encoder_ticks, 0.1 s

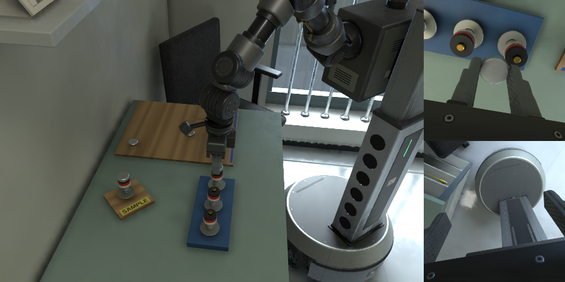R joints 140 -5 -93 112 -60 42 -142, 312 55 1075, 0 0 -100, 0 -100 0, 110. L joints 18 138 -105 101 -9 34 -55, -36 734 925, 0 0 -100, 78 -63 0, 32. Torso joints 637. Base. Camera -642 1152 1616, 64 -42 -64, -53 -85 2
3638,1993,994,3325,1369,2525,429,110,2251,3622,857,3202,1942,2436,1420,32,637,0,0,2048

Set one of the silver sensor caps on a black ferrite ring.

3638,1992,994,3325,1369,2525,429,110,2290,3593,783,3067,1957,2528,1372,26,637,0,0,2048
